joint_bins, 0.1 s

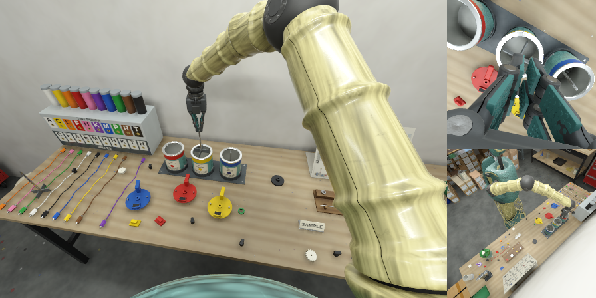R joints 122 -8 29 71 -24 -56 35, 861 108 282, -1 0 -100, 3 -100 0, 7. Torso joints 764. Base. Camera 133 -1 818, 73 0 -68, -1 -100 0

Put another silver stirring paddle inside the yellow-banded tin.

124 127 126 128 128 132 128 0 128 128 128 128
